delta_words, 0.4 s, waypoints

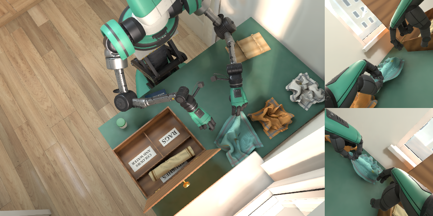R 60 1299 381, 12 99 -10, 70 -16 -69, 55, tips 15 12 124, 24 83 125, 6 83 125, -10 40 66, -21 39 59. L 204 1316 436, 4 93 -37, -9 37 92, 0, tips 16 -44 121, 23 -54 124, 5 -54 124, -10 -43 56, -22 -42 51. Base. Camera 2203, -11 93 34, 99 12 0

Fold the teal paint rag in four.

R left 22 away 25 tipnear 1 ccw 6 tipright 1 close 1t500500500i500501500m500499500r500500500l499500501 L left 17 up 22 away 34 cw 1 open 1t500495498i500502499m501503499r500500500l501501501 B500500500
